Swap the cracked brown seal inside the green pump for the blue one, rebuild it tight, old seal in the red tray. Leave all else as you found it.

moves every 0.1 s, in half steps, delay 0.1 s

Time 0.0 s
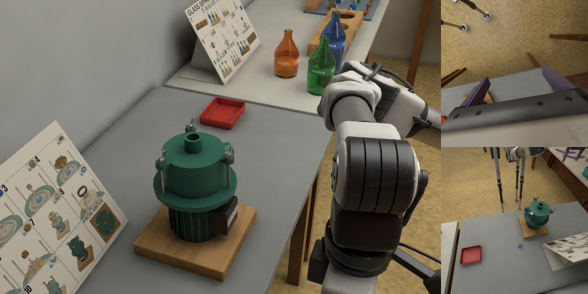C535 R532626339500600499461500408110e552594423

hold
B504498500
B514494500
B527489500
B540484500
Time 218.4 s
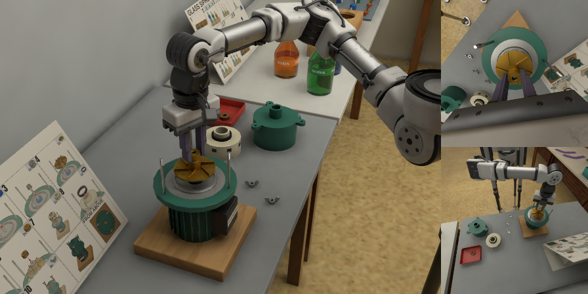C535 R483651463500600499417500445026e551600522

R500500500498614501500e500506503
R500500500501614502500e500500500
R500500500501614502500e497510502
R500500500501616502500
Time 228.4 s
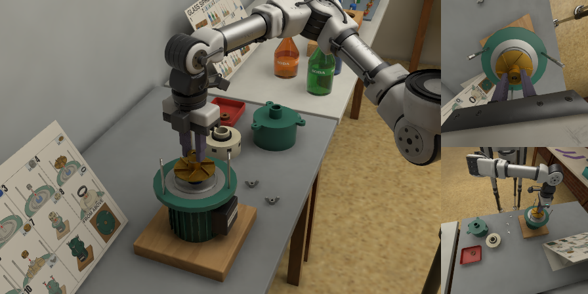C535 R483652463501600500582499443025e552598521

hold
hold
hold
R500500500500492500500
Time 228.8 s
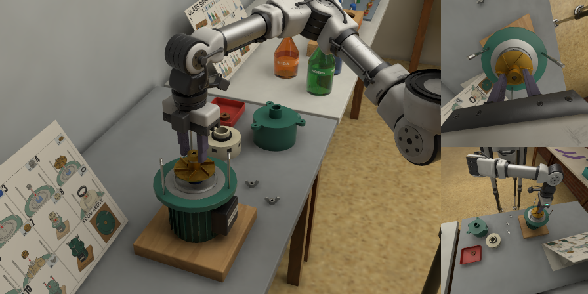C535 R483652463501600500582499443035e552598521

R500500500500458500500
R500500500500422500500
R500500500500404500500e490532507
R500500500500400500500
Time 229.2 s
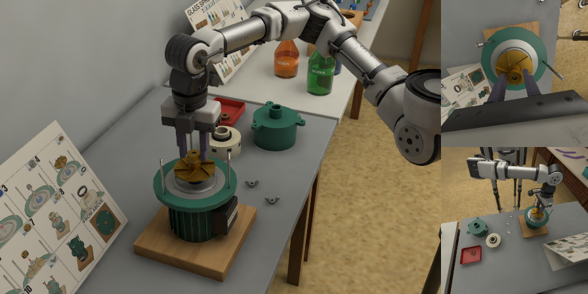C535 R483652463501600500597499478035e551600521

R500500500500400500500
R500500500500400500500e489534506
R500500500502400499500
R500502500502400499500
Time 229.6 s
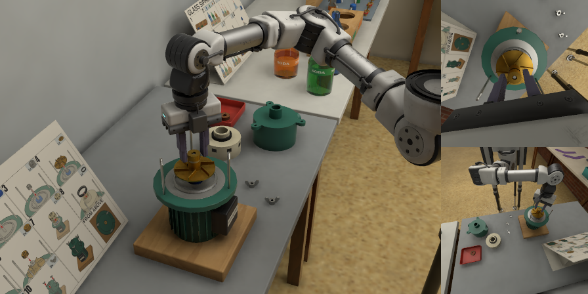C535 R483652463501600500587499549035e549607523

R498500501500400500500e498508501
R500500500500400500500e503496500
R500500500500400500500
R500500500500398500500e500508503
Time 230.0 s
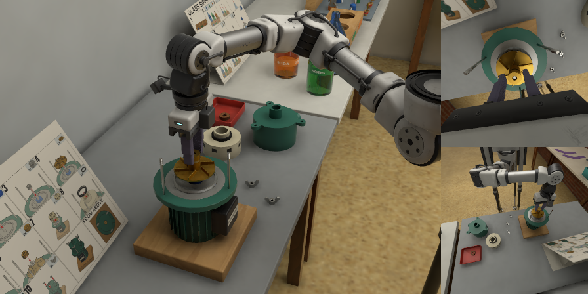C535 R483652463500600501531499595035e548609523

R500500500500398500500e506490501
R500500500500400500500
R500500500500400500500
R500500500500406500500e503496500
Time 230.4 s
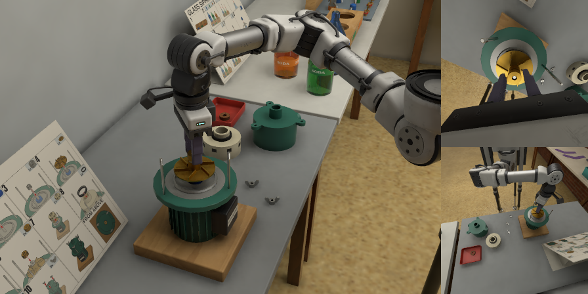C535 R483652463499600501458499591035e548609523

R500500500500442500500
R500498500500478500500
Re502494499
R500502500500500500465
